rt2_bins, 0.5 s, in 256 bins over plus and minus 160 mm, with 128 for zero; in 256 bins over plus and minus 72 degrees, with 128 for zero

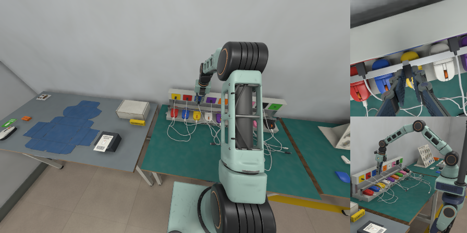R 666 64 182, 17 0 -98, -2 -100 -1, 15. Base. Camera -4 146 770, 64 9 -76, 14 -99 0

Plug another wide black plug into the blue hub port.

0 142 125 129 128 128 128 255 128 128 128
